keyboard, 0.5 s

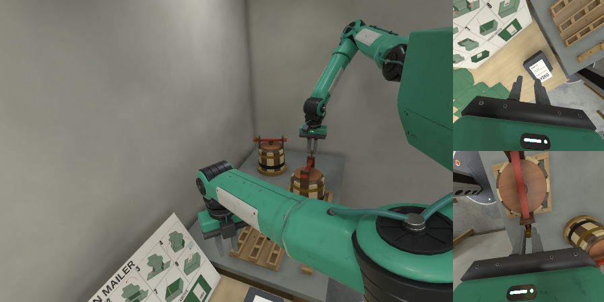R 336 541 1018, -1 100 0, -89 0 46, 12. L -53 498 455, 0 100 0, 95 0 31, 26. Base. Camera 770, -5 44 90, 99 11 0

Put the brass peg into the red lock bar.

R> f6 w1 x12
